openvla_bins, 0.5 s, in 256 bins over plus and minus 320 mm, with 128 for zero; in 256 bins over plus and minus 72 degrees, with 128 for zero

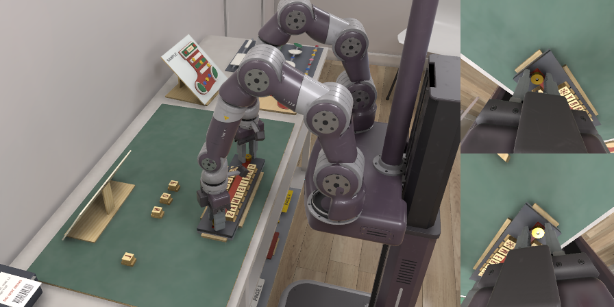R 55 7 1560, 2 80 60, 83 -35 43, 32. L -37 182 1330, 3 79 61, -39 -55 73, 32. Base. Camera 991, -2 -80 -60

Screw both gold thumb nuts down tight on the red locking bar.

129 116 122 128 130 129 86 127 119 118 128 127 127 86 128 128 128
